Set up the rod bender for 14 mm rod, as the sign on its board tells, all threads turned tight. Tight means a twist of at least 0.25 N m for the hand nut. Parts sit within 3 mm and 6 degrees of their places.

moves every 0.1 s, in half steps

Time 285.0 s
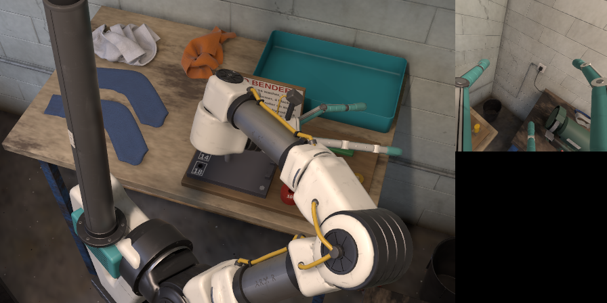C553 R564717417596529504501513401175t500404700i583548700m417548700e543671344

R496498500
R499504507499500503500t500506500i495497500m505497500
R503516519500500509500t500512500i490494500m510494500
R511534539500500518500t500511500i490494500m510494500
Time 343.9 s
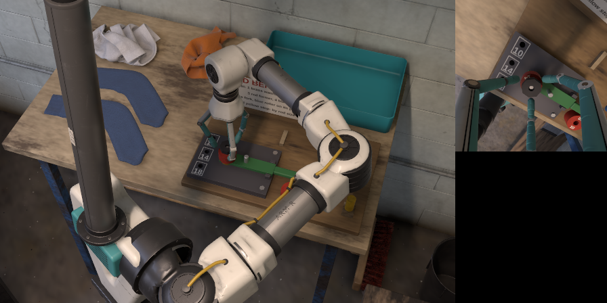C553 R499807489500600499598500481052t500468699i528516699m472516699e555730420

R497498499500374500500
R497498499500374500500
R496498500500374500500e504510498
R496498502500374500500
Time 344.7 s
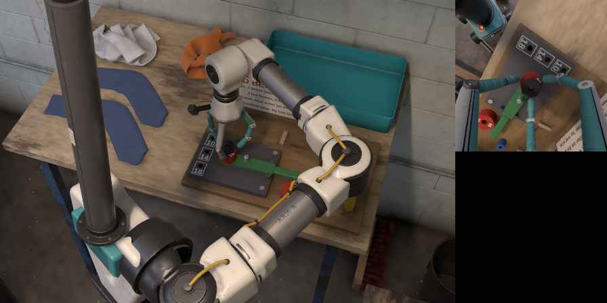C553 R499807489500600500519500598052t500468699i528516699m472516699e556734421

R496498500500380500500
R496498502500418500500
R496498502500458500500
hold
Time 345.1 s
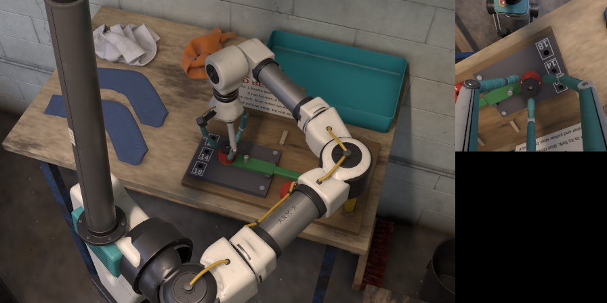C553 R499807489500600500473500596052t500468699i528516699m472516699e556736421

R497498499
hold
Rt500501500i498499500m502499500
Rt500507501i493496500m507496500
Rt500511500i490494500m510494500
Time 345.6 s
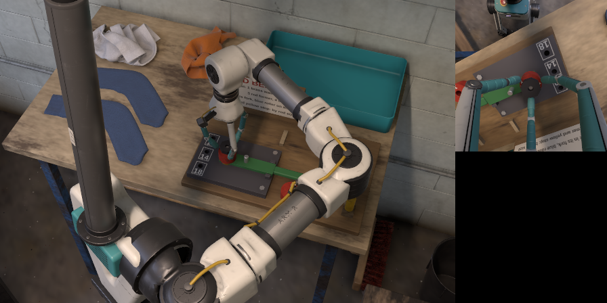C553 R499807489500600500473500596041t500473699i523513699m477514699e556736421

Rt500501500i499500500m501499500
Rt500508498i489494497m512493497
Rt500519494i476486490m525485490
Rt500524492i470483487m531482487
Ri470483487
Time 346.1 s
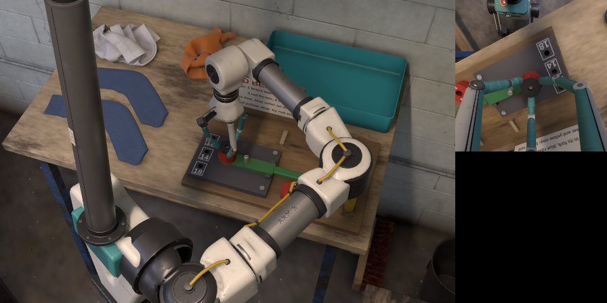C553 R499807489500600500473500596034t500476698i520511698m480512699e556736421

R497498499t500524491i468482486m532480485
Rt500526491i465481485m534479484
Ri465480484m535478484
Rt500527490i464480483m536478483
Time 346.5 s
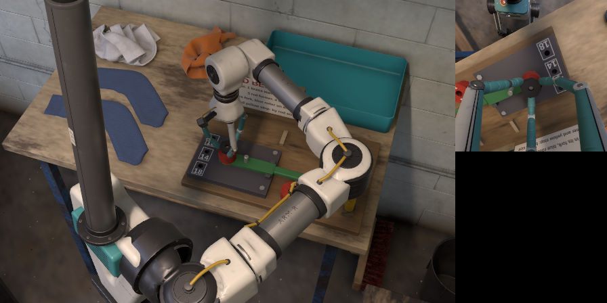C553 R499807489500600500473500596033t500477698i519511698m480512699e556736421

R497498499499508498500t500529489i462478481m538477481
R497498499499544498500t500530489i460477480m540476480
R496498500500584500500m540475480e501490497
R496498500500612500500
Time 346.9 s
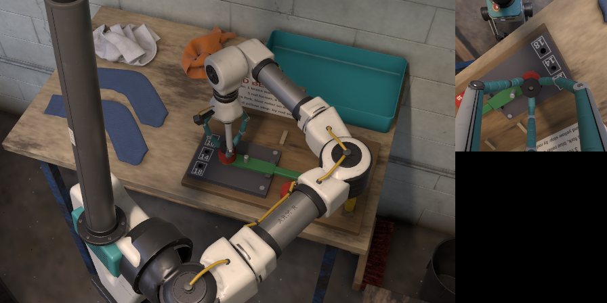C553 R499807489500600500496500600033t500477698i519511698m480512699e556735421

R497498499500622500500
R497498499498626501500
R497498499498626501500
R497498499500626500500
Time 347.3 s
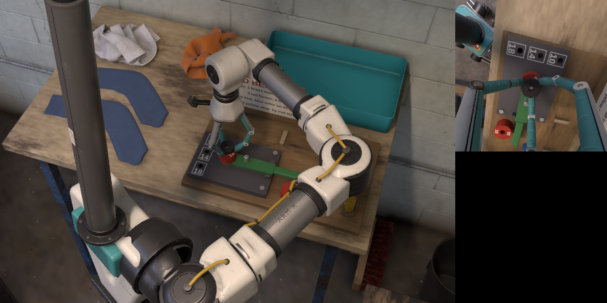C553 R499807489499600500566501575033t500478698i520511698m480512699e556734420

R497498499499626498500
R497496499499626498500i459478480e497484499
R497496499500626500500
R497496499500626500500
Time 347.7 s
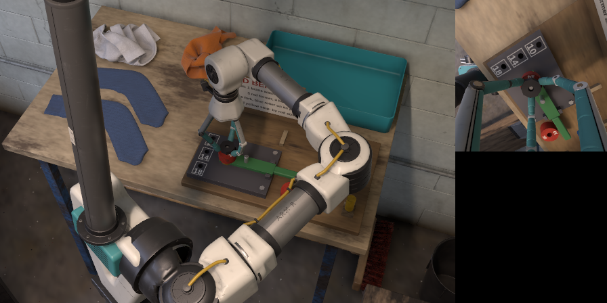C553 R499807489500600500600500508033t500478698i519511698m480512699e555731420

R497498499500626500500
R497496499500626500500
R496496497500626500500e500482496
R496496497500626500500
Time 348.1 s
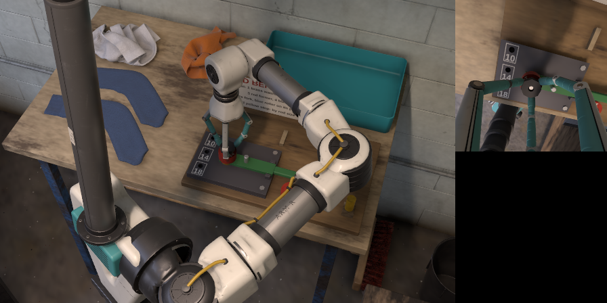C553 R499807489500600500576500436033t500477698i520511698m481512699e555729420

R496496497500626500500
R496496500500626500500
R495496498500622500500
R495496498500604500500
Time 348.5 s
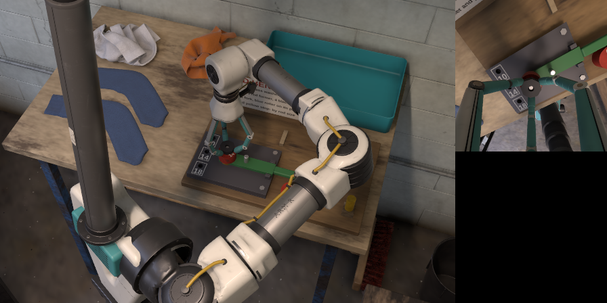C553 R499807489500600500510500400033t500477698i520511698m481512699e554725420

R496496500500584500500
R496496500500570500500i458479480m539475480
R496496500500564500500
R496496500500562500500e496486500
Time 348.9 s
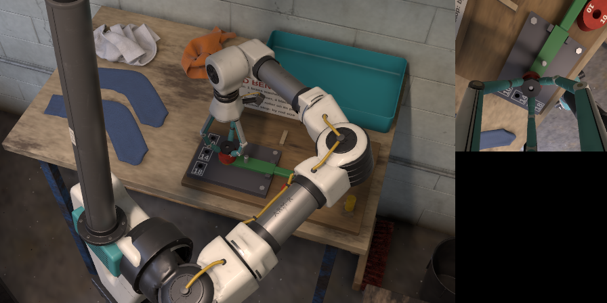C553 R499807489500600500463500407033t500477698i520511698m481512699e554724420

R496496500500562500500
R496496500500562500500
R496496500500562500500
R496496500500562500500
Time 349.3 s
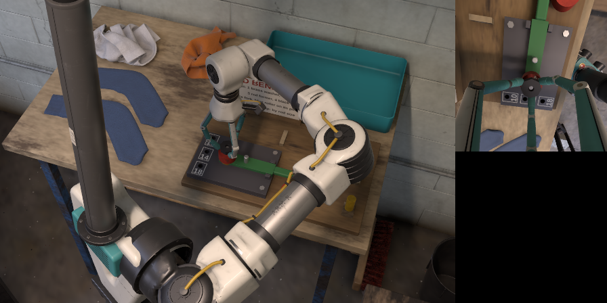C553 R499807489500600500431499428033t500477698i520511698m481512699e553721420

R496496500500564500500
R496496500500564500500i457480479
R495496498499560498500
R496496500501548497500i456483479m537472479
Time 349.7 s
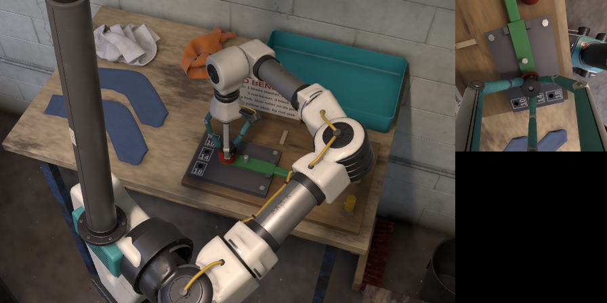C553 R499807488499600499409499459032t500477698i521508698m482515699e553719419

R496496500500534500500i456486480m536469479
R496496500500526500500i455489480m535466479
R496496500500522500500
R496496502500522500500i454491480m534465479
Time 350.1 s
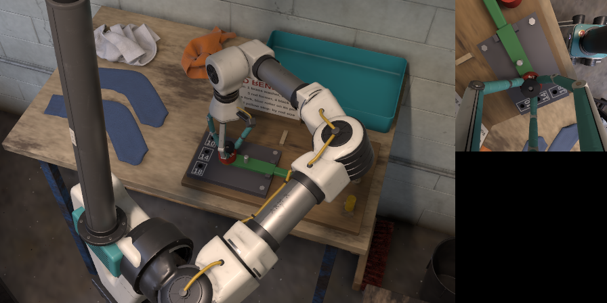C553 R499807488500600499403500477032t500477698i521506698m483516699e552718419

R496496502500522500500m533464479
R496496502500522500500
R496496502502522499500i461481481m533464479
R497498499500498500500
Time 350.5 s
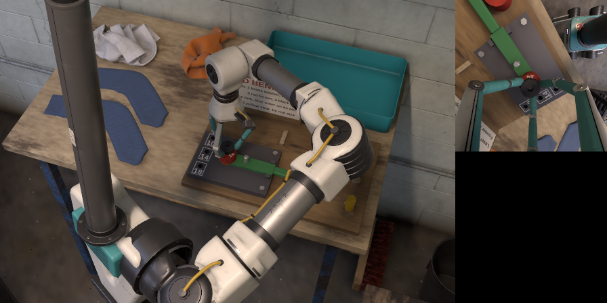C553 R499807488500600499401500489032t500476698i515514698m483515699e552717419

hold
R498498501i462480481m533464479
Ri464480482
hold
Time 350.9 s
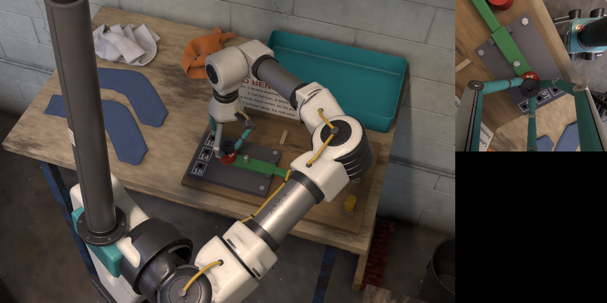C553 R498807488499600499401499484032t500476698i514514698m481513699e552718419

R498498501500504500500i465479482m533464479
R498498501500514500500
R498498501500530500500i466478482
R498498501499540498500
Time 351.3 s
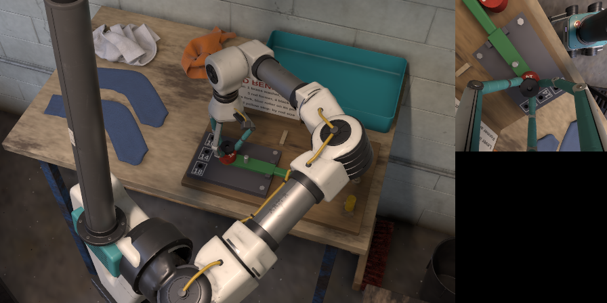C553 R498807488499600499400499495032t500475698i516512698m482513699e552718419

R500498500499546498500
R497498499500498500500
Ri465481483m531462479
hold
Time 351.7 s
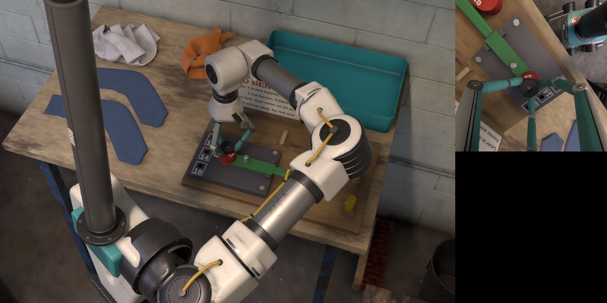C553 R498807488499600499400499497032t500475698i514512698m481512699e552717419

R498498501i468480484
hold
Rt500528491i473482488m530469483
R501498502500500500500t500512497i488493496m513487495
R502498504500498500500t500499500i500501500m499500500
R502498504500496500500t500499500i500501500m499500500
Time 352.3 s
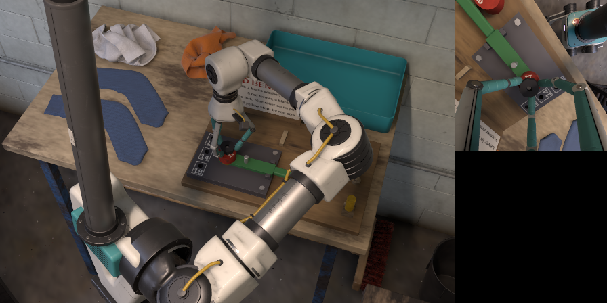C553 R498807488499600499400499495034t500474698i516513698m480513699e552718419

R502498504500492500500t500498500i501500500m498500500
R501498502500466500500t500498500
R498498501500432500500t500496500i503500499m496501500
R498498501500406500500t500496501i509502500m495502500
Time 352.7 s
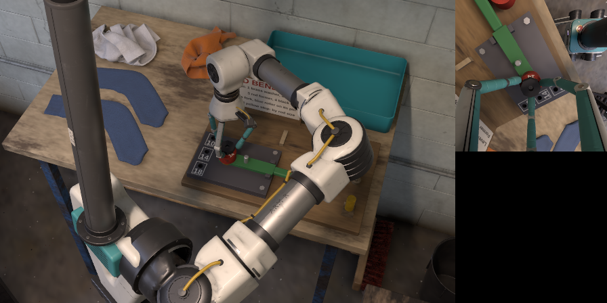C553 R499807489499600499403499476041t500470698i519515698m477514699e552719419

R498498501500394500500t500498501i510502500m495502500
R497500499502392499500i507501501
R497498499503390501500i502500501
R496500500501390502500t500499500
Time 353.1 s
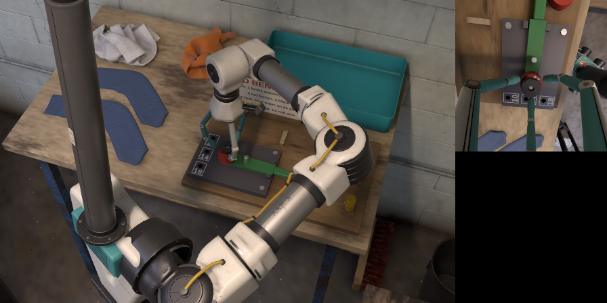C553 R499807489499600499438499422052t500468699i529517699m472516699e554723420

R496498502500392500500
R496500500500392500500
R497498499500394500500e503512501
R497498499500420500500
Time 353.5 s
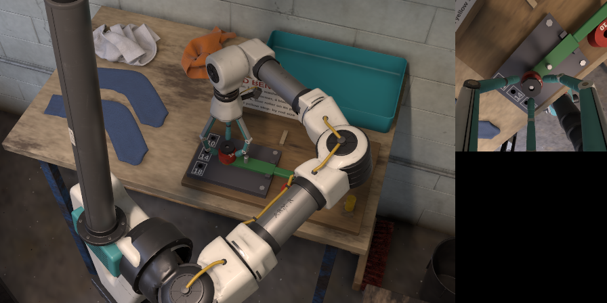C553 R499807489499600499500499400052t500467699i528516699m472516699e554726420

hold
hold
hold
hold
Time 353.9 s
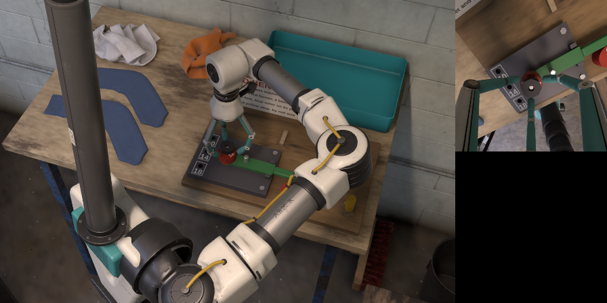C553 R499807489499600499518499402052t500467699i528516699m472516699e554726420

R497498499500500500500t500504500i496498500m503498500
Rt500509500i492495500m508495500
Rt500511500i490494500m510494500
Rt500505499i493496498m507496498
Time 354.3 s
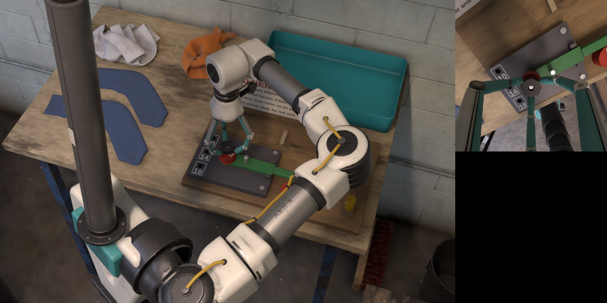C553 R499807489499600499518499402037t500475699i522513700m479512700e554726420

Rt500516495i479488492m521488492
Rt500528489i464479483m535480483
Rt500533487i460476480m540478480
Rt500531488
R496496497i461475480
Ri461474480
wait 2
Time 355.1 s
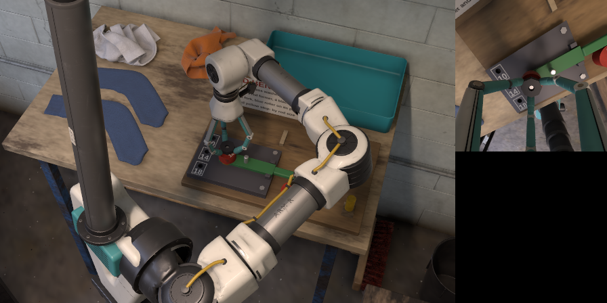C553 R499807489499600499518499402033t500477698i520512699m481510698e554726420

R497496499500508500500
R497496499500526500500m538480482
R497496499500546500500
R497496499500556500500
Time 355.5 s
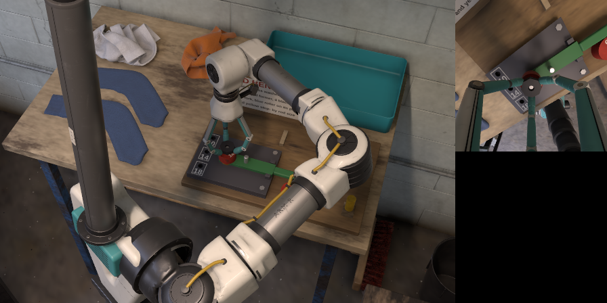C553 R499807489499600499505499400033t500477698i521510699m482512698e554726420

R497496499500560500500i458478480m537476482
R497496499500562500500i457481480m534474482
R497496499499562498500i455484480m532471482
R499496498499562498500i454488480m530468482
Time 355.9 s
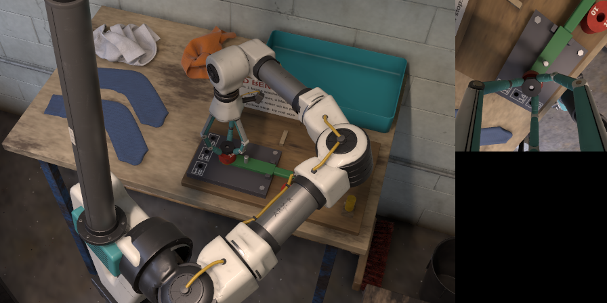C553 R499807489499600499468499405033t500477698i524503698m487518698e554725420

R496496497499556498500i453491480m527465482
R495496498500544500500i454495481m526461481
R491496500500532500500i457499483m526458481
R491496500500524500500i457502483m525455480
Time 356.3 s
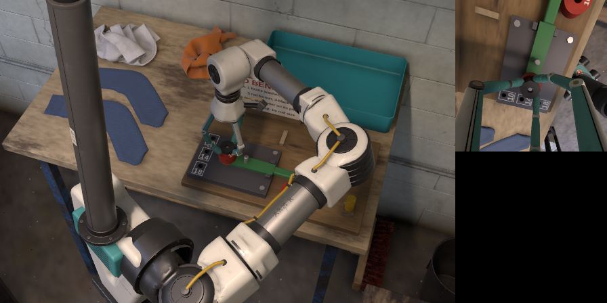C553 R500807488499600499443499418031t500478697i519499697m487520698e554723420

R489496501500522500500i457504484m524453480
R496498500500496500500t501530489i457506484m522451479
Rt501530489i457508485m521449479
Rt501530489i457509485m521448479
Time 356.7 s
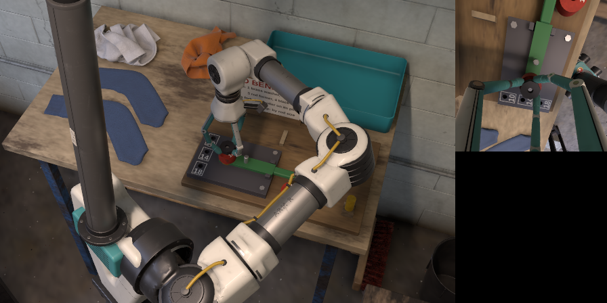C553 R500807488500600499441499419031t500478697i518501697m487521698e554723419

Rt501531488i458510485
Rt501531488i457511485
R494498501500506500500
R494498501500520500500t501530488i456510484
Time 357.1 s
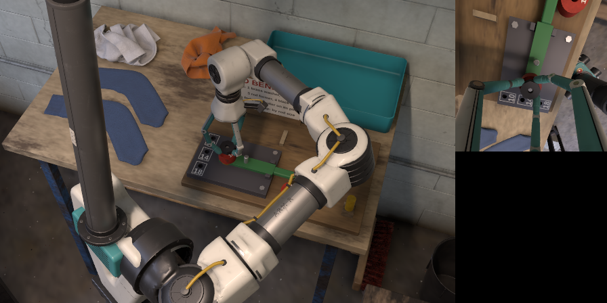C553 R500807488499600499440499420030t500478697i518501697m487521698e554723419

R494498501500534500500t501530489
R494498501500542500500
R490498503502542499500
R489498505502534499500t501529489i460513486
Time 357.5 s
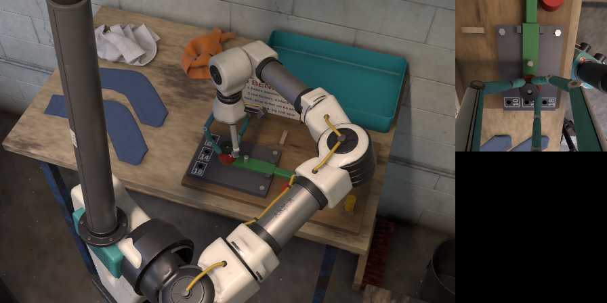C553 R500807487500600499423499436027t500481697i514498696m488524697e554723419

R488498506500524500500t501528489i461514486
R488496506500518500500t501527490i462514487m520445479
R488496506500516500500t501526490
R488496506502516499500t501526490m518445480
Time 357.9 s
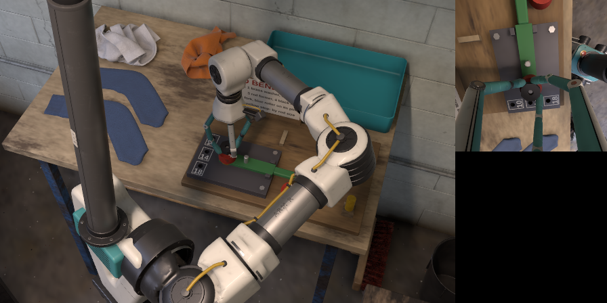C553 R500807488500600498416499445027t500481696i515497696m492525697e554722419

R489496505502518499500t501526491i463515488m516445481
R488496504500528500500t501525491m515446482
R488496504500538500500t501524491i463515488m514446482
R488496504500544500500t502523492i465516489m512447484
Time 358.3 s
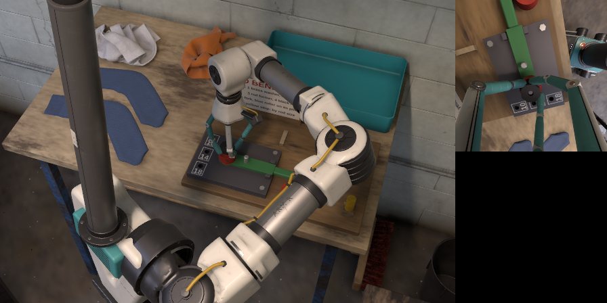C553 R501808487500600498408499461025t500483696i511494695m495526696e553721420

R487494509503544501500t500520494i475498490m518466488
R488494511503544501500t500517495i479501492m514468490
R488494511502544499500t500513496i484504495m508471493
R490494512502546499500t500510497i489509498m501474496
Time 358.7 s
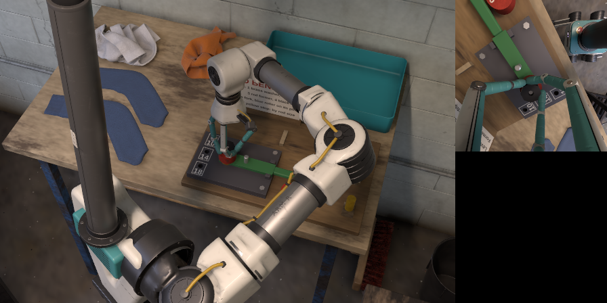C553 R500808487500600498401500487026t500482696i510489693m503524694e553720420

R492494511501540502500t500507499i493513500m494478499
R492492511501528502500t500504500i497516502m489480501
R494492510t500502500i500518503m485482502
Rt500501500i502519504m481485504
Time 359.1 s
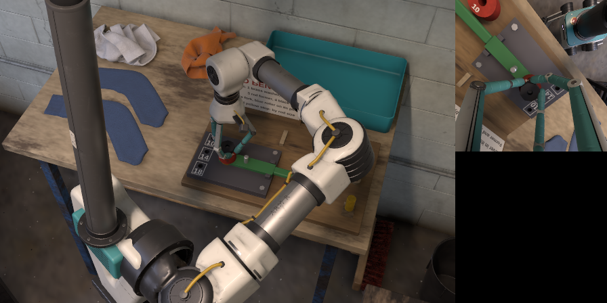C553 R499807487500600498400500502027t500477698i516501697m503521694e552719420

Rt500502499i497508500m481488503
Rt500508498i490491495m488490502
Rt500507498i492492496m498495500
R499496512502498499500t500502500i498500500m500498500
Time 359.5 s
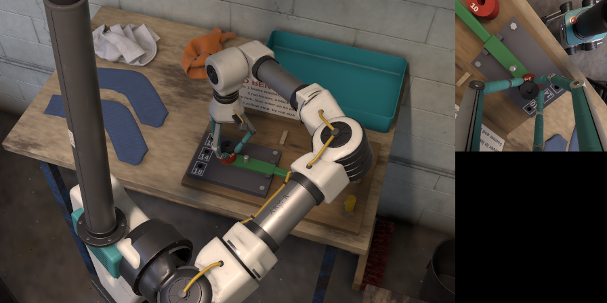C553 R499807487499600498400500503030t500476699i518501697m500523694e552719420

R497496511502496499500t500499500i500505501m500499500
R494494510502494499500t500498500i500504500m498499500
R492496506503484501500t500498500i499504500m497499501
R493496504501450502500t500498500i499503500m497499501
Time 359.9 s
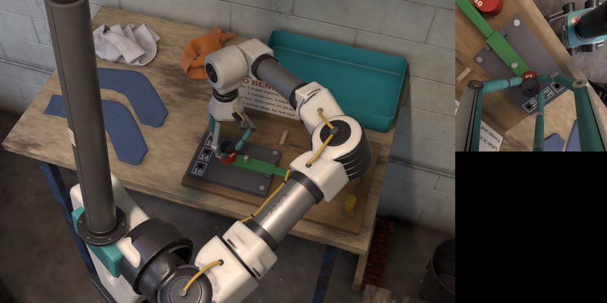C553 R498807488500600499400500496037t500473699i523506698m499523695e552719420

R495498503501416502500t500493500i503507500m487501502
R495498503500396500500t500491500i506510500m479498503
R496498502500390500500i506509501m481496503
R497498499500388500500t500500501i503504501m488495502e506516499
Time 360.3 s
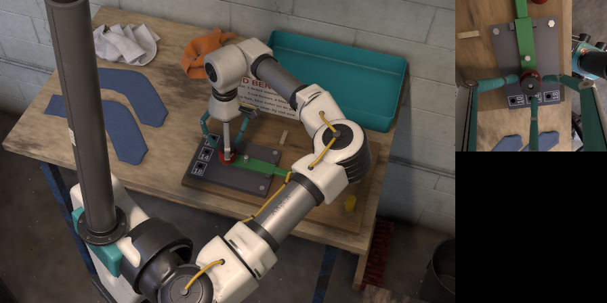C553 R498807489500600499421499438053t500464699i528517699m477519698e553722421

R497498499501388502500t500503501i500500501m494497502
R497498499501388502500t500503500m496498501
R497498499501388502500
R497500499500388500500
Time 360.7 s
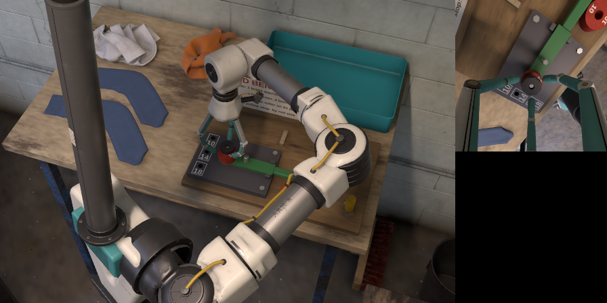C553 R498807489499600499479499402052t500467699i528516700m472517700e554725421

R498498501500400500500
R498498501500434500500
hold
hold
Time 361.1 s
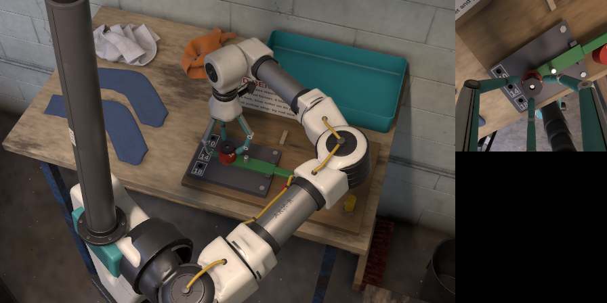C553 R498807489500600499517499401052t500467699i528516700m472517700e554727421

R496498500500498500500
hold
hold
R498498501t500504500i496498500m504497500
R500498500t500509500i492495500m508495500
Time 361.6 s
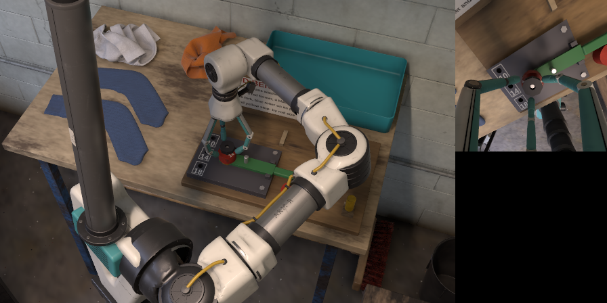C553 R498807489499600499517499401046t500470699i526515700m475515700e554727421

Rt500512500i490494500m510494500
Rt500504499i493496498m506496498
Rt500511495i480489492m517490493
Rt500519492i471483487m526485488
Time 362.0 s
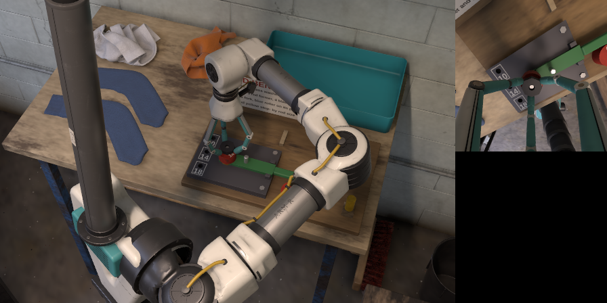C553 R498807489499600498517499401034t500477698i522513699m481510699e554728421

Rm525487489
Ri473483489
Rm524488490
R498496501i473482488
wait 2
R500496500502506499500
R498496501502526499500
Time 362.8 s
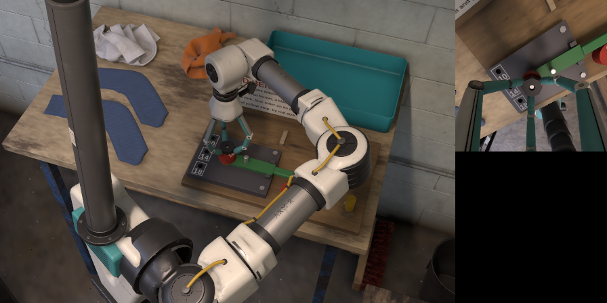C553 R498807489500600499515499401033t500477697i522513699m481510698e554728421

R498496501500544500500t500519494i472481488m526488490
R500496500500556500500t500522492i467479485m529484487
R499498498500560500500t500526491i462479482m532479484
R497498499499562498500t500522493i464484485m527479487
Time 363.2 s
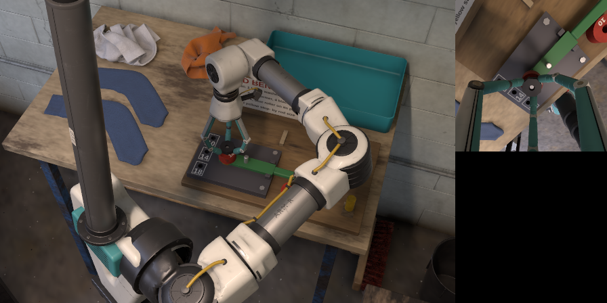C553 R498807489499600499482499402033t500478697i524507698m485515698e554727420

R497496499499562498500t500525491i460485483m529474484e494482501
R497496499499562498500t500527490i456488482m529470483
R496496497499558498500i455491482m527467483
R496496497500546500500i454494482m524464483
